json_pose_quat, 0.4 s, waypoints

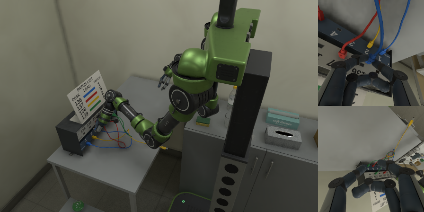R 433 -341 1136, 36 51 -78, -58 78 24, 4, tips 0 -21 146, 12 23 146, -12 -22 97. L 655 96 1046, 55 8 -83, -41 89 -19, 0, tips 0 10 145, 12 -13 143, -12 22 97. Base. Camera -89 918 1998, 31 -74 -60, -92 -39 0
{"right": {"position": [0.433, -0.341, 1.136], "rotation": [0.255, -0.261, 0.908, 0.206], "gripper": 0.004, "thumb": [0.000, -0.021, 0.146], "index": [0.012, 0.023, 0.146], "middle": [-0.012, -0.022, 0.097]}, "left": {"position": [0.655, 0.096, 1.046], "rotation": [0.290, -0.231, 0.928, -0.029], "gripper": 0.000, "thumb": [0.000, 0.010, 0.145], "index": [0.012, -0.013, 0.143], "middle": [-0.012, 0.022, 0.097]}, "base": [0.000, 0.000, 0.000]}

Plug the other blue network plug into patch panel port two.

{"right": {"thumb": [0.000, -0.022, 0.145], "middle": [-0.012, -0.021, 0.097]}, "left": {"position": [0.671, 0.093, 1.046], "rotation": [0.279, -0.236, 0.930, -0.043], "thumb": [0.000, -0.007, 0.136], "index": [0.012, 0.009, 0.132], "middle": [-0.012, 0.022, 0.098]}}
